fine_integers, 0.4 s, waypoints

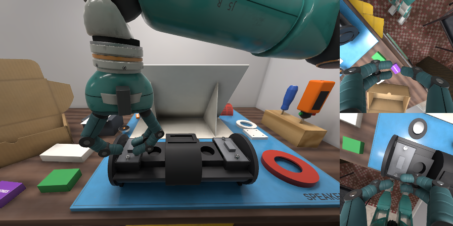R 384 35 922, 8 8 -99, 23 -97 -6, 15, tips 0 -16 129, 12 15 130, -12 15 131. L 336 252 998, 1 -1 -100, -63 77 -1, 15, tips 0 17 129, 12 -15 131, -12 -15 131. Base. Head -9 23. Camera 200 -15 1075, 91 -15 -39, -16 -99 0
38397,3492,92199,-30475,-3508,-1311,1457,0,-1640,12927,1152,1527,13045,-1151,1528,13063,33577,25188,99767,-10536,29525,-147,1488,0,1673,12924,1151,-1539,13066,-1152,-1512,13073,0,0,0,-1636,3985

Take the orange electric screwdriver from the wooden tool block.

38438,3562,97713,-31215,-3584,24,1424,0,-1720,12932,1152,1539,13038,-1152,1524,13013,33598,25183,99771,-10536,29522,-146,1497,0,1678,12915,1151,-1549,13058,-1151,-1522,13066,-2,1,-2,-1636,3982
